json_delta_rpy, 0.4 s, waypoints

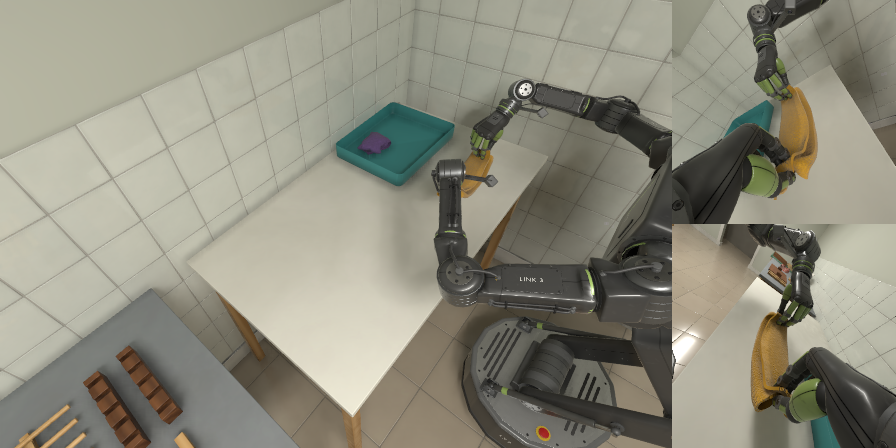R 522 -216 938, 4 15 -99, 25 95 16, 2, tips 15 36 125, 22 52 126, 4 54 126, -12 47 122, -27 49 110. L 514 -5 936, 5 -15 -99, -34 93 -16, 7, tips 15 -36 125, 22 -58 126, 4 -58 125, -13 -52 122, -27 -52 110. Base. Camera 212 820 1722, 47 -47 -75, -75 -66 -6

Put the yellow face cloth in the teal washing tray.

{"right": {"position": {"x": -2.8, "y": 0.2, "z": 2.0}, "grip": 0.00, "thumb": {"thumb_x": 2.4, "thumb_y": 23.4, "thumb_z": -9.2}, "index": {"index_x": -2.5, "index_y": -12.9, "index_z": -5.7}, "middle": {"middle_x": 0.0, "middle_y": -6.9, "middle_z": -4.0}, "ring": {"ring_x": 0.1, "ring_y": 0.5, "ring_z": -0.3}, "little": {"little_x": 0.1, "little_y": 0.0, "little_z": 0.0}}, "left": {"position": {"x": -2.8, "y": 0.2, "z": 0.0}, "rotation": {"roll": 0.1, "pitch": 0.0, "yaw": 0.0}, "grip": 0.00, "thumb": {"thumb_x": 2.4, "thumb_y": -23.1, "thumb_z": -9.0}, "index": {"index_x": -1.4, "index_y": 14.5, "index_z": -5.6}, "middle": {"middle_x": 0.2, "middle_y": 7.0, "middle_z": -3.0}, "ring": {"ring_x": 0.4, "ring_y": 0.6, "ring_z": -1.0}, "little": {"little_x": 0.1, "little_y": 0.1, "little_z": 0.0}}, "base": {"forward": 26.9, "left": -3.7, "turn_left": 0.0}}
